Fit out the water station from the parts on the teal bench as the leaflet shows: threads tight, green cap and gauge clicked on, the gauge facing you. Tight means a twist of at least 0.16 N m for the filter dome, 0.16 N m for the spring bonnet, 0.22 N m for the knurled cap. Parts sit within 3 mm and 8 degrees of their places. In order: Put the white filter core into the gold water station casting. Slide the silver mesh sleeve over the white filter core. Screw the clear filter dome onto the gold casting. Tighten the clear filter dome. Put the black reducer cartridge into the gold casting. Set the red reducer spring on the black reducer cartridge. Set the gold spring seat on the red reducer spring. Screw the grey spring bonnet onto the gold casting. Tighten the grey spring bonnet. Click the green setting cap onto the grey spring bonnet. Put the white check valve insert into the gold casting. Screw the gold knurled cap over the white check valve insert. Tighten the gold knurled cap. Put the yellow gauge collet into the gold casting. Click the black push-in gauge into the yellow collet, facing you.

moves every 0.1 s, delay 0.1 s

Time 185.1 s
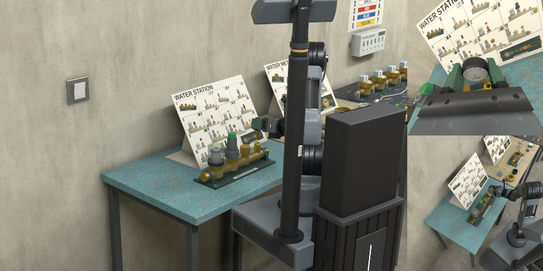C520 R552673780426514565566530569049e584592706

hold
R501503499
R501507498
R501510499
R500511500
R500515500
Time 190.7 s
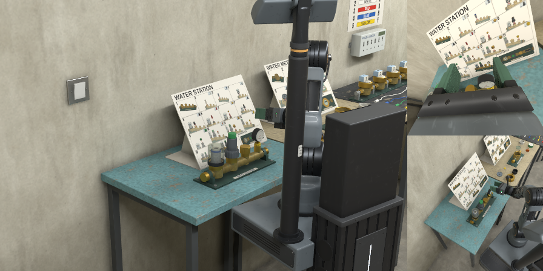C520 R557660777426515566567529568066e584588694

R510465485
R507475490
R504485495
R502493498
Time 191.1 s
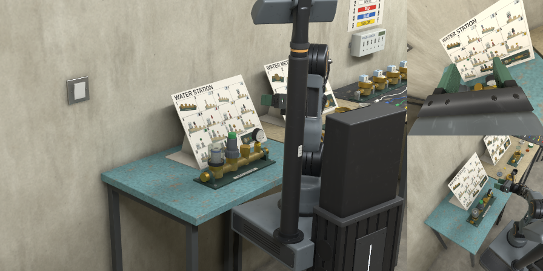C520 R561647771426515566567529568066e580587675

hold
hold
hold
hold
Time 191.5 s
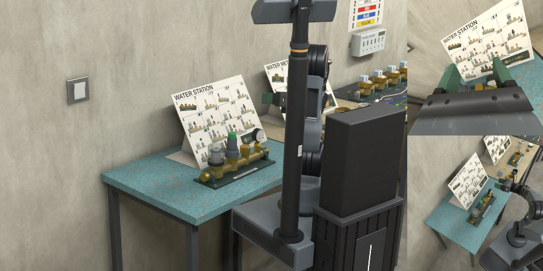C520 R561646771426515566567529568066e580587673

hold
hold
hold
hold
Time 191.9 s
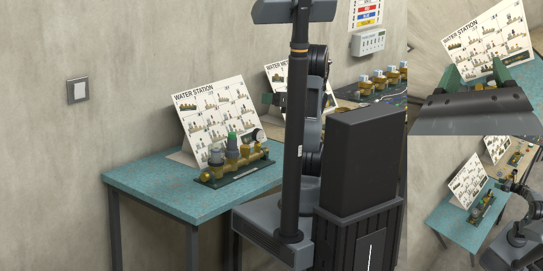C520 R561646771426515566567529569066e580587673

hold
hold
hold
hold
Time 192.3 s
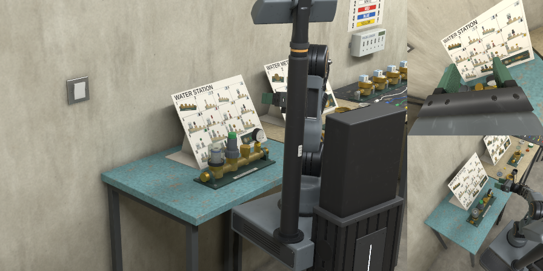C520 R561646771426515566567529569066e580587673

done
